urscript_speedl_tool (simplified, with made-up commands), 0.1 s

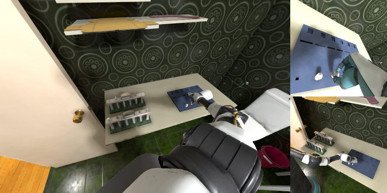R 448 699 603, 0 100 1, 22 -1 98, 5, tips 15 32 124, 16 60 125, 7 43 71, -10 40 63, -21 39 57. Base. Head -38 46. Camera 764, 0 72 69, 100 0 0

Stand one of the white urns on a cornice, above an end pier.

speedl(in_tool([0.167, -0.023, -0.114, 0.00, 0.00, -0.16]), a=5)
rq_move(255)
set_thumb([0.000, 0.000, 0.000])
set_index([0.000, 0.000, 0.000])
set_middle([0.000, 0.000, 0.000])
set_ring([0.000, 0.000, 0.000])
set_little([0.003, 0.005, -0.016])
set_base([0.000, 0.000, 0.00])
set_head([0.00, 0.00])
